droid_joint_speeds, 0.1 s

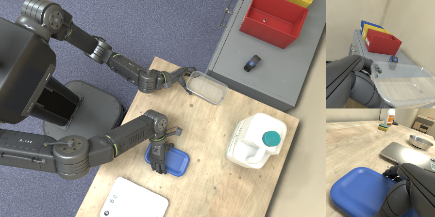R joints 97 -11 -134 62 -99 81 -13, 615 -18 16, 42 2 -91, 12 -99 3, 81, tips 13 -14 101, 17 95 101, 3 93 102, -11 92 101, -24 96 80. L joints 11 11 -10 107 -38 -72 122, 585 299 32, 87 -1 -50, -1 -100 0, 73, tips 12 7 104, 18 -80 105, 3 -78 106, -10 -72 102, -22 -71 93. Torso joints 741. Camera 594 -37 1042, -8 18 -98, 91 42 1

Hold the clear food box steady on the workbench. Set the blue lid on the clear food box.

[0.41, -0.04, -0.13, 0.22, 0.36, -0.06, -0.06, 0.00, 0.000, 0.000, 0.000, 0.000, 0.000, 0.000, 0.000, 0.000, 0.000, 0.000, 0.000, 0.000, 0.000, 0.000, 0.000, -0.03, 0.02, 0.00, 0.03, 0.04, 0.02, -0.02, 0.28, 0.000, 0.000, 0.000, 0.000, 0.000, 0.000, 0.000, 0.000, 0.000, 0.000, 0.000, 0.000, 0.000, 0.000, 0.000, 0.005]
